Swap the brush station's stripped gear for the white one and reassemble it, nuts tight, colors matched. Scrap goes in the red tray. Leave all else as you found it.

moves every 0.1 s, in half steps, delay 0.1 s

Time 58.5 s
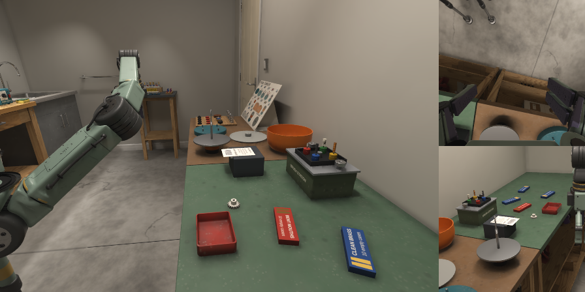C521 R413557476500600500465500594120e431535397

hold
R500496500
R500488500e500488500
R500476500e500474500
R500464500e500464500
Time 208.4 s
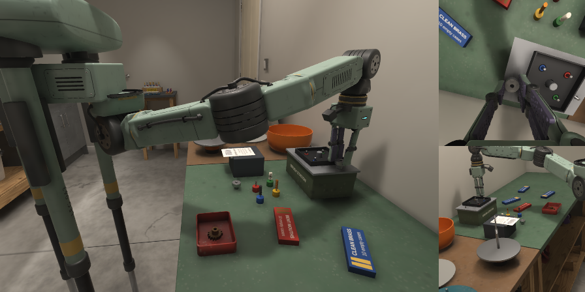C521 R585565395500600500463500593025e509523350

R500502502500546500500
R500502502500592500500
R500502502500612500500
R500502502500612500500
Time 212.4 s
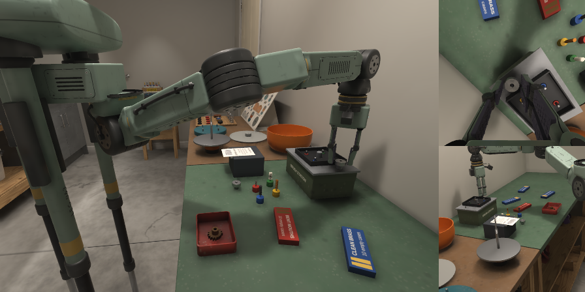C521 R585565395500600500411500546034e505510353

R500500500500394500500
R500500500500392500500
R500500502500394500500
R500500500500394500500
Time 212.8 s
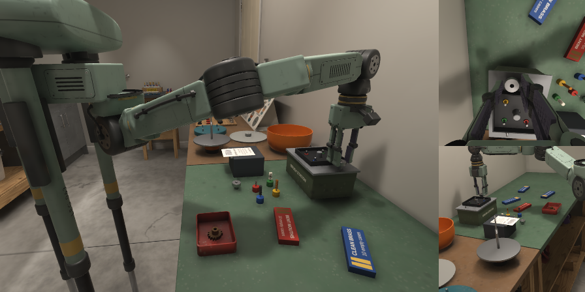C521 R585565395500600500404500471034e506514352

R500502500500394500500
R500500500500392500500
R500500500500394500500
R500500500500392500500
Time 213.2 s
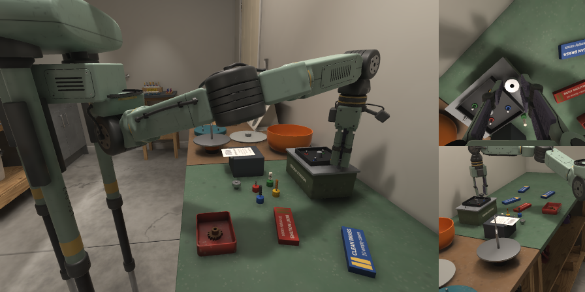C521 R585565395500600500452500412034e507516351

R500500500500394500500
R500500500500394500500
R500500502500392500500
R500500500500396500500
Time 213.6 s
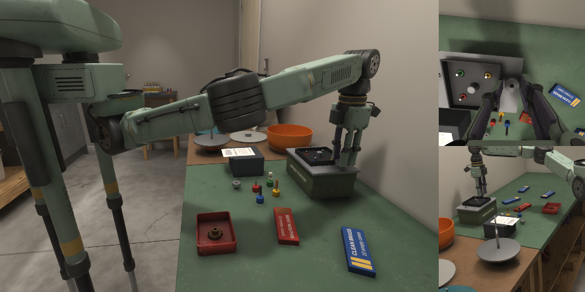C521 R585565395500600500529500404034e508519351

R500500500500394500500
R500500500500392500500
R500502500500394500500
R500500500500394500500
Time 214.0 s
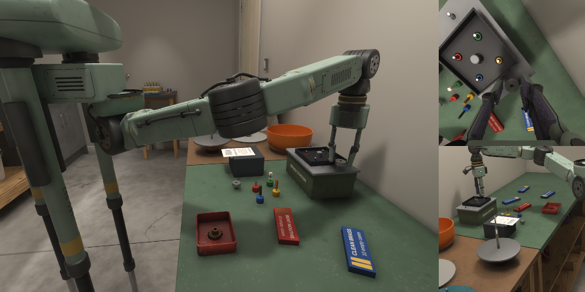C521 R585565395500600500588500453034e508521351

R500500500500392500500
R500500500500392500500
R500500500500392500500
R500500500500396500500
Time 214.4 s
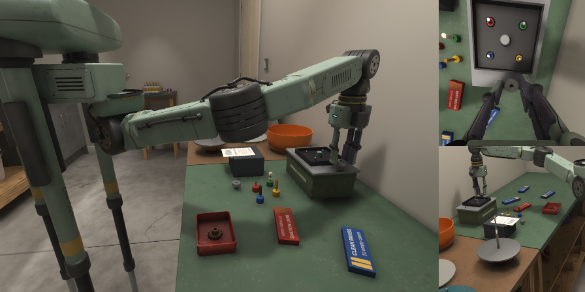C521 R585565395500600500598500520034e509523350

R500500500500394500500
R500500500500392500500
R500500500500394500500e498490500
R500500500500396500500
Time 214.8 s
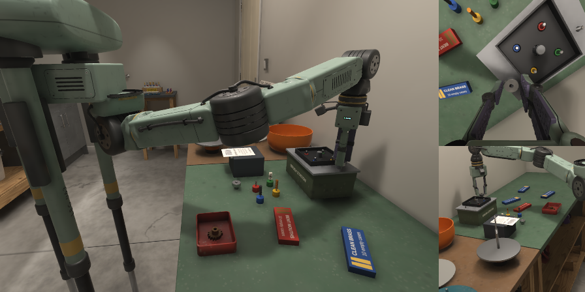C521 R585565395500600500547500588034e509524350

R500498500500416500500
R500502500500460500500
hold
R500500500
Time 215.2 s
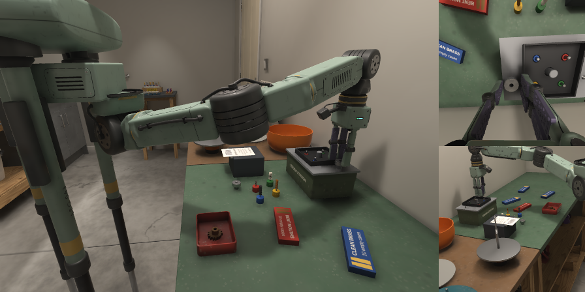C521 R585565395500600500494500600034e509524350

R500498500500500500484
hold
R500500500
hold
